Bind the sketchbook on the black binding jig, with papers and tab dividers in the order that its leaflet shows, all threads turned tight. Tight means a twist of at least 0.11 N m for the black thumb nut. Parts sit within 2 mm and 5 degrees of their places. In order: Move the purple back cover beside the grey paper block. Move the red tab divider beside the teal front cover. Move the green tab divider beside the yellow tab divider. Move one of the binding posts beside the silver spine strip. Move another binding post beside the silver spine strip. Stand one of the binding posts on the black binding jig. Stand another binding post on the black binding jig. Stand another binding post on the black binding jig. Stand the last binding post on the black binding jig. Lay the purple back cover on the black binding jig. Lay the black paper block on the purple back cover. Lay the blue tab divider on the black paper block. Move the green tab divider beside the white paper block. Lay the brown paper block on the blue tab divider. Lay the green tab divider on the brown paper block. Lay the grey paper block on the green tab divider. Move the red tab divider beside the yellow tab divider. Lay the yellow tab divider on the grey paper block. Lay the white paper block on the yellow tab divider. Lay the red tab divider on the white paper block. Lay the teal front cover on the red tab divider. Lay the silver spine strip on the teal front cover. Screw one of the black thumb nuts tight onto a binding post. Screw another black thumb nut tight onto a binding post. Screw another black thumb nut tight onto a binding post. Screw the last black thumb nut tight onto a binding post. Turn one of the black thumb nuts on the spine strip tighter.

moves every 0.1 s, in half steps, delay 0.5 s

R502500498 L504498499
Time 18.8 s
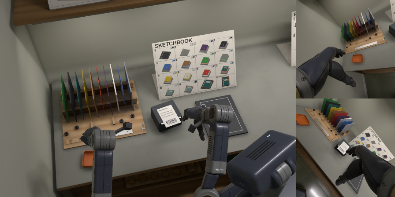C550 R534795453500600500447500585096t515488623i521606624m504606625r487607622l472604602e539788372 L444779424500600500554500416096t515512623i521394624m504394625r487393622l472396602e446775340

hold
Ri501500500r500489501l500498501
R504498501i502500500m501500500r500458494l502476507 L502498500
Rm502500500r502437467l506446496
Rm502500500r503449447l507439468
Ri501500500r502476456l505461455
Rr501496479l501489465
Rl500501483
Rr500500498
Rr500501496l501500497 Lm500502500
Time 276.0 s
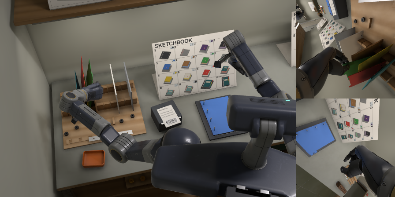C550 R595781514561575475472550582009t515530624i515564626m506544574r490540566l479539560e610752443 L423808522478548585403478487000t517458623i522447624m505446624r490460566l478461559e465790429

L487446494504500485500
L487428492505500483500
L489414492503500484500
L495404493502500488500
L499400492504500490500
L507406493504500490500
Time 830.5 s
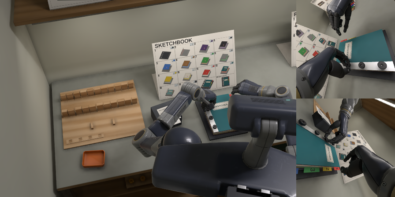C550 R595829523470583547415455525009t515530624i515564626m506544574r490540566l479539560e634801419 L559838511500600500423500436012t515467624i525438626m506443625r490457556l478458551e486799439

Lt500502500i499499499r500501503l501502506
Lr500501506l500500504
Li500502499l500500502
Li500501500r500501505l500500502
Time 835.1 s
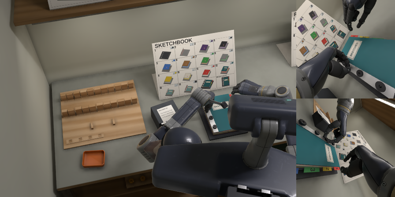C550 R595829523470583547415454525009t515530624i515564626m506544574r490540566l479539560e634801419 L559838511500600500452500412011t517467624i523439625m505441624r490458556l478458551e488803437

Lt497478491i498516494m501507496
Lt497478491m500506497
Li497517494
hold
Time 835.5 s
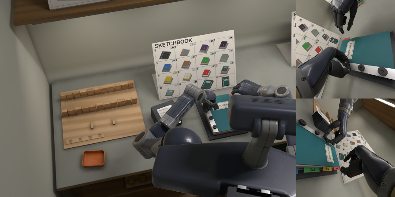C550 R595829523470583547415455525009t515530624i515564626m506544574r490540566l479539560e634801419 L559838511500600500427500431011t518466624i523439626m505442624r490457556l478458551e486799439

hold
hold
hold
Lt501479492m500505498
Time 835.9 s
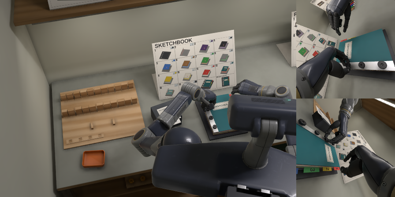C550 R595829523470583547415455525009t515530624i515564626m506544574r490540566l479539560e634801419 L559838511500600500423500436010t515466623i525439626m506443623r490457556l478458551e486799439

Lt501483494i496514495m500504498
Lt500493498i498505498m500502499
Lt500501500i500499500m500499500
Lt500502500i500498500m500498500
Lt499503500i500497500m500497500
Lt499503500i500496500m500496500
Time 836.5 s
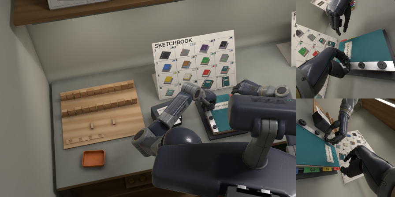C550 R595829523470583547415455525009t515530624i515564626m506544574r490540566l479539560e634801419 L559838511500600500423500436009t515465623i526439626m506443624r490457556l478458551e486799439

Lt500503500m500496500
Lt500501500
hold
hold
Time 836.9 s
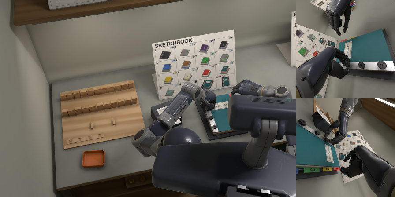C550 R595829523470583547415455525009t515530624i515564626m506544574r490540566l479539560e634801419 L559838511500600500423500436015t515468624i526437626m506441624r490457556l478458551e486799440

L500498498500494500500r500501502l500501501
L502498498500484500500t500501500i499500499m500499501r500503503l500502505
L502498498500464500500i498501499m500498501r500501505l500501504
L500498498500442500500r500501503l500501503e516516490
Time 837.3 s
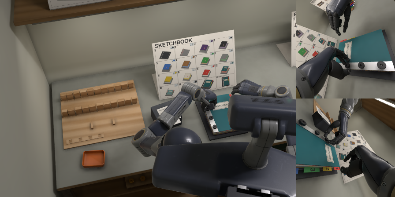C550 R595829523470583547415454525009t515530624i515564626m506544574r490540566l479539560e634801419 L559838511500600500423500436020t515471624i526433626m506437624r490457556l478458551e486799440

L503498496500430500500t500501501r500499505l501501504
L503500496502434500500m500499501r500501505l501501504
L500500498502458500500r500501505l501500504
hold
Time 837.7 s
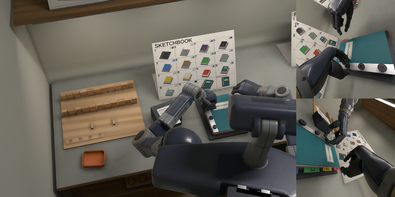C550 R595829523470583547415455525009t515530624i515564626m506544574r490540566l479539560e634801419 L559838511500600500433500426021t515471624i525434625m506436624r490459559l478460554e487801438

Lt501500500
hold
hold
hold
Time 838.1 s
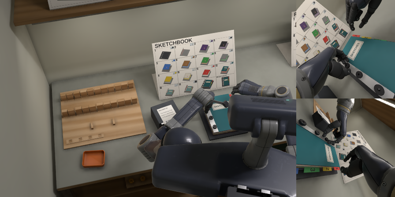C550 R595829523470583547415454525009t515530624i515564626m506544574r490540566l479539560e634801419 L560838511501600500471500404023t514472625i524434625m506435625r490460565l479461559e492805436

hold
L500502498
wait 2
Lt500495500i500504500m500505500
hold
Lt500495500i500504500m500506500
Lt500495500i500505500
Lt501488496i499504498m500505497r500500499l500500499
Lt503477491i498509497m500510495r500500497l500500497
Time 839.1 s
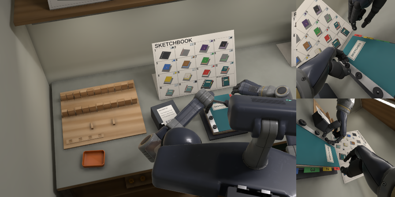C550 R595829523470583547415454525009t515530624i515564626m506544574r490540566l479539560e634801419 L559838511500600500471500404022t515472624i524434625m506435626r490460566l479461560e492805436

Lt503475490i498509496m500511494
L500500498500500500500t502478492r500500497l501500497
Lt502476491i498511496m499513494r500500497l501499498
Ll501499498
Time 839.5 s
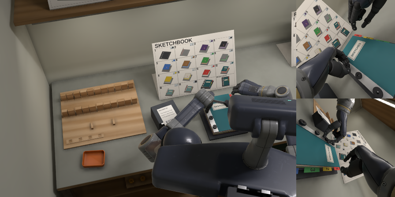C550 R595829523470583547415454525009t515530624i515564626m506544574r490540566l479539560e634801419 L560838511500600500471500404015t515469625i524439625m506439626r490460566l479461560e492805437

Lt502477491i498510497r500500497l500500498
L500500498500508500500
L500500498500524500500t502479492m500512495r500500497l500500498
L500500498500536500500
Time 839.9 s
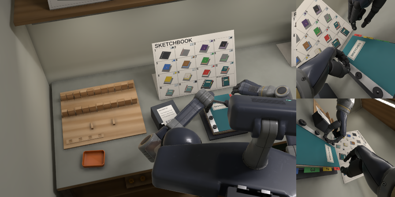C550 R595829523470583547415454525009t515530624i515564626m506544574r490540566l479539560e634801419 L559838511500600500471500404011t515466624i524440625m507440625r490460563l479461556e492805437

L500500498500540500500t500480493i499509497m500511496l500499498e478484509
L500500498500538500500t499480493m499510496r499499498
L500500498500538500500t498481493m499508496
L500500498500540500500t497482494i498509497l500499499
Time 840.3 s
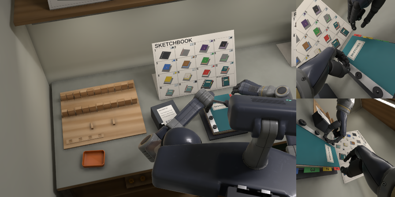C550 R595829523470583547415454525009t515530624i515564626m506544574r490540566l479539560e634801419 L560838511500600499467500406011t516466624i524440625m506440625r491460560l479460554e491804437

L500500498500540500500t496484494m501507497r500498499
L500500498502530498500m501506497
L500500498502514498500t494484494
Lm500505498r500499500
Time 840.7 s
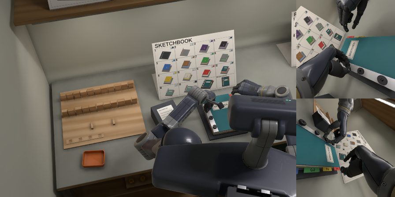C550 R595829523470583547415455525009t515530624i515564626m506544574r490540566l479539560e634801419 L559838511500600499441499419011t518466624i524439625m506441625r490460557l479459552e487801438

L503500496
hold
Lt492484494
hold
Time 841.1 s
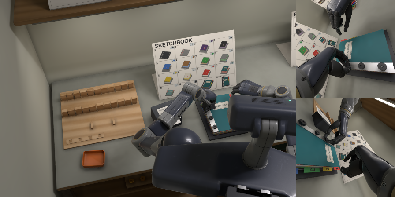C550 R595829523470583547415455525009t515530624i515564626m506544574r490540566l479539560e634801419 L559838511500600500423500436010t519466624i524438625m506442624r490458556l478458551e485799440

hold
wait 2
Lt499492497i499506498m500503499
Lt503500500i500501500m500499500
Lt505503501i500498500m500498500
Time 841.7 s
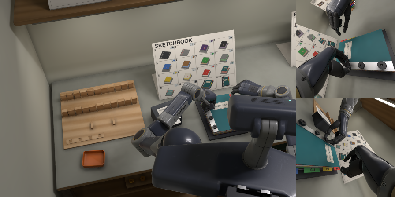C550 R595829523470583547415455525009t515530624i515564626m506544574r490540566l479539560e634801419 L559838511500600500423500436011t518465624i524438625m505442625r490457556l478458551e486799440

Lt504503500i500497500m500496500
Lt503504500i500496500m500495500
Li500496500
Lt501502500i500499500m500497501
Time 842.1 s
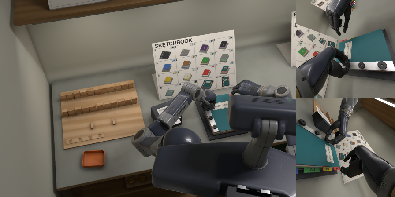C550 R595829523470583547415455525009t515530624i515564626m506544574r490540566l479539560e634801419 L559838511500600500423500436009t510465623i524438625m505443624r490457556l478458551e486799440

Lt500501500
hold
hold
hold
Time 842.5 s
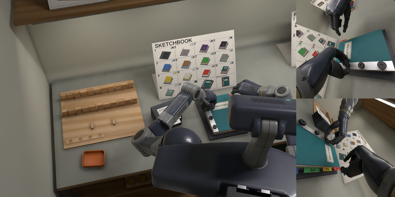C550 R595829523470583547415455525009t515530624i515564626m506544574r490540566l479539560e634801419 L559839511500600500423500437018t514469624i524434625m505439624r490457556l478458551e486799440

L500486498m500498500e496488510
L500472500500498500500
L497470508500488500500t500501500m500498500r500501502l500501501
L496474514500476500500t501502501r500502506l501502505
L497484518500468500500m501499501r500501505l500501504
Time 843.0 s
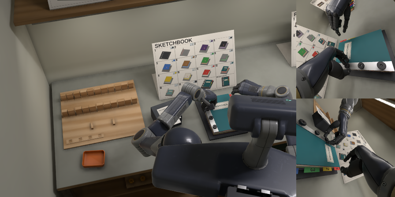C550 R595829523470583547415454525009t515530624i515564626m506544574r490540566l479539560e634801419 L560838511500600500423500437020t514471624i524434625m505437625r490457556l478458551e486799440

L497494520500464500500r500501503l500501503
L497498522500464500500m501499500r500500502l500500502
L497498522500464500500r500500502
L497498522500464502500r500500502
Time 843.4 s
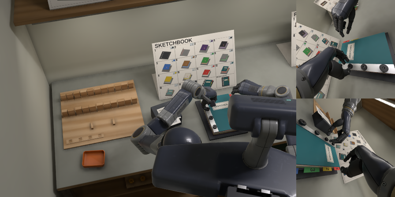C550 R595829523470583547415455525009t515530624i515564626m506544574r490540566l479539560e634801419 L559833513500600500429500430022t514471624i524434625m505435625r490458558l478460553e485797442

L495498519500464502500r500500502l500500502e518494517
L495496521502464500500r500500502e516492517
L495500519502468500500r500500502
L498508512500478500500l501500501
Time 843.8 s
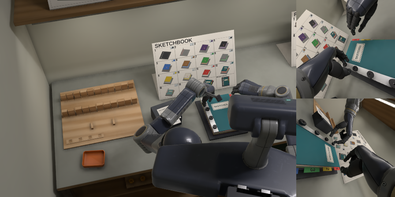C550 R595829523470583547415455525009t515530624i515564626m506544574r490540566l479539560e634801419 L558832518501600500451500413024t515473625i524434625m507434625r490459562l478460557e488797443

L499514506500486500500r500501501
L500510502
Ll500501501
hold
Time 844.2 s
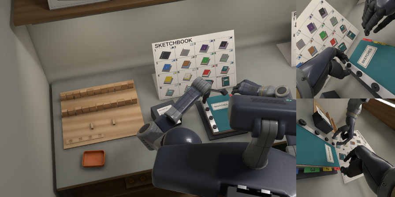C550 R595829523470583547415455525009t515530624i515564626m506544574r490540566l479539560e634801419 L557832523500600500475500403024t515473625i524434625m507434625r490459565l478460558e492796446

hold
hold
hold
hold
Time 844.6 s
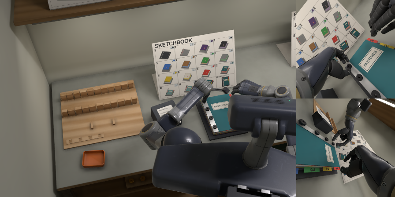C550 R595829523470583547415454525009t515530624i515564626m506544574r490540566l479539560e634801419 L557834524500600500482500402024t515473625i524434625m507434625r490460566l479461560e494797446

hold
L500504498
L500512498
L501516496
L500514498
L500508498
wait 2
Lt500495500i500504500m500504500
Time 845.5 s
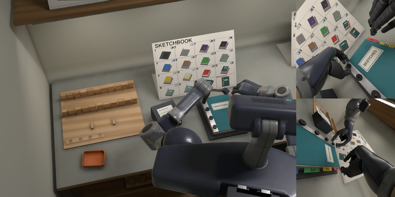C550 R595829523470583547415454525009t515530624i515564626m506544574r490540566l479539560e634801419 L557837524500600500481500402024t515473625i524434625m507434625r490460566l479461560e494798445

Lt500494500i500505500m500505500
Li500505500
Lt500496500i500505500m500505500
Lt501488496i499505498m499505498r500500499l500499499
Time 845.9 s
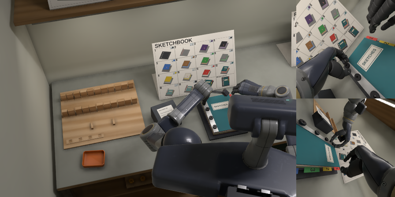C550 R595829523470583547415454525009t515530624i515564626m506544574r490540566l479539560e634801419 L557838524500600500481500402024t515472625i524434625m507434625r490460566l479461560e494798445

Lt502477491i498510496m499509495r500500497l501500497
Lt503474489i498511495m499510494
Lt503478491i498510496m500510495r500500497l501499497
Lt503477490i497512495m500511495r500500497l501499497
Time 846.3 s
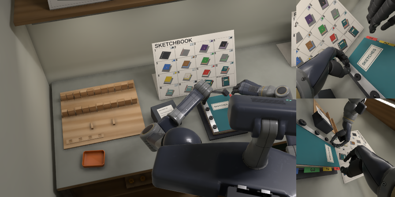C550 R595829523470583547415454525009t515530624i515564626m506544574r490540566l479539560e634801419 L557838524500600500481500402015t515468625i524439626m507438625r490460566l479461560e494798445

Lt503477490r500500497
Lr500500497l500500498
L500496498500504500500t503476490r500500497l500500498
L500496498500522500500
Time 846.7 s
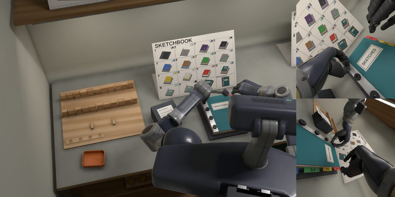C550 R595829523470583547415454525009t515530624i515564626m506544574r490540566l479539560e634801419 L557838524500600500481500402011t515465624i524440625m506439624r490460563l479461557e494798445

L500496500500542500500r500499498l500499498
L498496500502550500500
L498496498502552500500e479480507
L500498498500552500500t499476490r499499499l500499499
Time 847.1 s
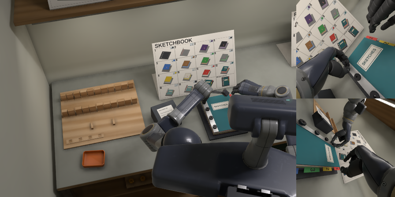C550 R595829523470583547415454525009t515530624i515564626m506544574r490540566l479539560e634801419 L557838524500600500480500402011t515465624i523439625m506439624r491460559l479460554e494798445

L500498498500552500500t497480492i499512496m500508497
L500496498500554498500t495482494i499511497m500505498r499499499
L500496498500550498500t494481492i499512496m500506497r500499499
L501496496500532500500t493478491i498513495
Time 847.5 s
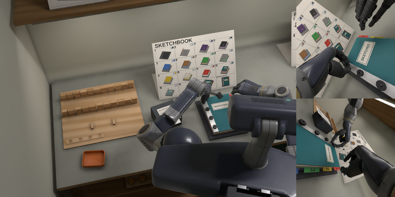C550 R595829523470583547415455525009t515530624i515564626m506544574r490540566l479539560e634801419 L557838524500600500448500415011t518465624i523439625m506440624r491459558l479459552e489796445

L503498496m500506497r500498499
Lt494480491
Lt494480492
Lt496485494i498510496m500504498
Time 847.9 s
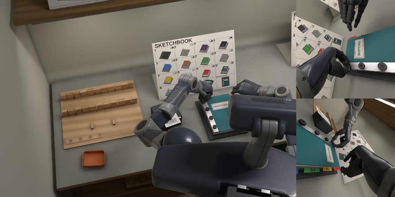C550 R595829523470583547415455525009t515530624i515564626m506544574r490540566l479539560e634801419 L556838524500600500419500441011t519465624i524438625m506441624r490458556l478458551e489792448

Lt498495498i499504499m500501499
Lt500501500i500499500m500499500r500501500
Lt500502500i500498500m500498500
Lt500503500i500497500m500496500
hold
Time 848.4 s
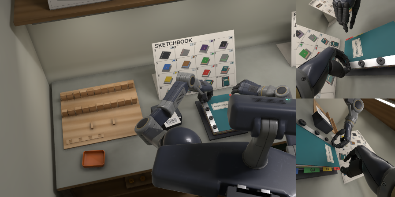C550 R595829523470583547415455525009t515530624i515564626m506544574r490540566l479539560e634801419 L556838524500600500417500445010t519465624i524438625m506442624r490457556l478458551e489791449

Li500499500
hold
hold
hold
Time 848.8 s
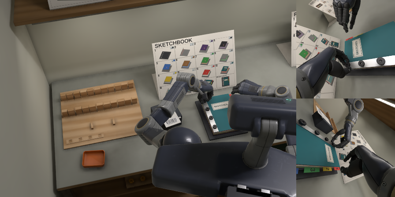C550 R595829523470583547415455525009t515530624i515564626m506544574r490540566l479539560e634801419 L557838524500600500417500445016t519468624i524435625m505439624r490458556l478458551e489791449

L500484498t500501500
L501472494500498500500
L503470478500488500500t498502500m500498501r500501502l500501501
L509474459500478500500t497502500m501497501r500502506l500502505e477508482
L511486443500470500500i500499500m501497501r500500505l500501504
L514494437500466500500t498502501r500501503l500501503
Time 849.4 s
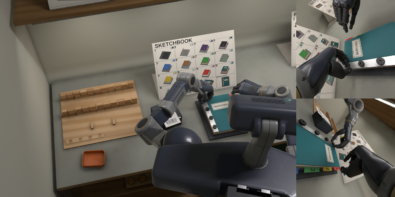C550 R595829523470583547415455525009t515530624i515564626m506544574r490540566l479539560e634801419 L557838524500600500417500445018t519469624i524434625m506437623r490458556l478458551e489791449

L514498437500466500500m500499501r500500502l501502503
L514498439500466502500r500500502l501501503
L514498439500464502500t499500500r500500502
L516500438500464500500r500500502l500500502
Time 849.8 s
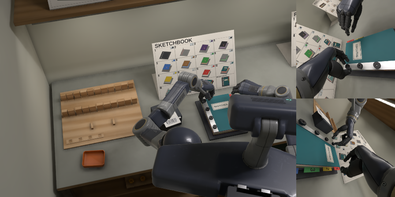C550 R595829523470583547415454525009t515530624i515564626m506544574r490540566l479539560e634801419 L558832518500600500424500436021t517471624i524434625m506435624r490459560l478460554e485793445

L514500437498466500500r500500502
L512498437498466500500r500500502l500500501e519522481
L514498439500466500500
L513500443500468502500r500501501
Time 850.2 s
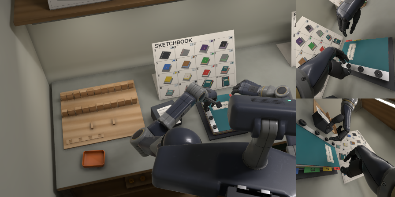C550 R595829523470583547415455525009t515530624i515564626m506544574r490540566l479539560e634801419 L560832505500600500443500418024t516473625i524433625m506434625r490459563l479461558e485801437

L509508459500478502500
L506516477500488500500
hold
L501504496
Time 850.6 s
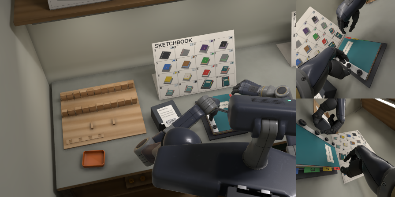C550 R595829523470583547415454525009t515530624i515564626m506544574r490540566l479539560e634801419 L563832492501600500467500406024t515473624i524433625m506434625r490459565l478461559e489807431

hold
hold
hold
L500506498
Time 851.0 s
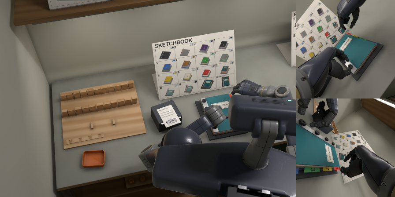C550 R595829523470583547415454525009t515530624i515564626m506544574r490540566l479539560e634801419 L565834484501600500481500402024t515473624i524433625m506434625r490460566l478461559e492811427

L498516498
L498518498
L500516498
L500510498
hold
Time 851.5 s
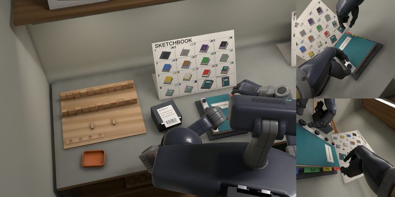C550 R595829523470583547415454525009t515530624i515564626m506544574r490540566l479539560e634801419 L565835484500600500481500402024t515473624i524433625m506434625r490460566l478461559e492811427

hold
Lt500496500i500504500m500504500
Lt500495500m500505500
Li500505500m500505500
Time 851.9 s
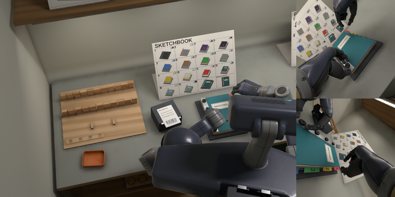C550 R595829523470583547415454525009t515530624i515564626m506544574r490540566l479539560e634801419 L565838484500600500481500402024t515473624i524433625m506434625r490460566l478461559e492812425

Lt500495500i500505500m500505500
Lt500495499i499502500m500503499
Lt501483494i498507497m500508496r500499498l500499498
Lt503472488i498511495m499512493r500500497l501500497
Lt502478491i498509496m499510495r500500497l501499497
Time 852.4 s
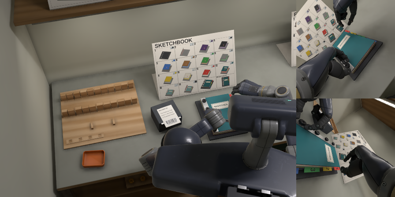C550 R595829523470583547415454525009t515530624i515564626m506544574r490540566l479539560e634801419 L565838484500600500481500402017t515470624i524437625m506438625r490460566l478461559e492812425

Lt501486495i499506498m499508497r500500497l501499497
Lt501484494i498507498m500509496r500500497
Lt501483494i499508498r500500497l500500498
L500498498500502500500i499508497r500500497l500500498
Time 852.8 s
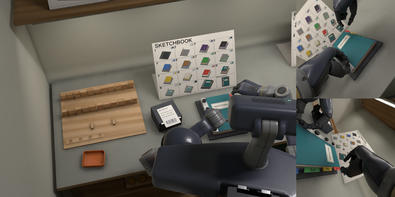C550 R595829523470583547415454525009t515530624i515564626m506544574r490540566l479539560e634801419 L565838484500600500481500402012t515467624i523439625m506439625r490460565l478461558e492812425

L500498498500520500500t501484494l500500498
L498498500500540500500i499507497m500508496r500499497l500499498e467484505
L498498500500550500500
L500498498500550500500t499481493i498509497m500509496l500499499
